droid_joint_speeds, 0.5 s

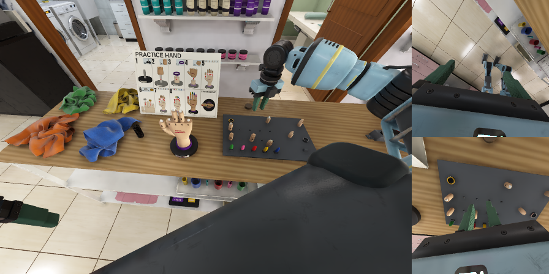R joints 112 65 -85 91 88 -91 34, 521 -433 930, 0 0 -100, -14 -99 0, 26. L joints 125 66 -77 139 -72 101 -105, 327 263 1032, 0 0 -100, 0 -100 0, 110. Torso joints 411. Base. Head -24 51. Camera 181 -31 1311, 57 -26 -78, -41 -91 0

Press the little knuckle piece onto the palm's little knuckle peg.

[-0.23, 0.12, 0.00, -0.37, -0.04, 0.21, 0.12, 0.76, -0.02, 0.00, -0.01, 0.00, -0.02, -0.01, -0.01, 0.00, 0.004, 0.000, 0.000, 0.000, 0.00, 0.00]
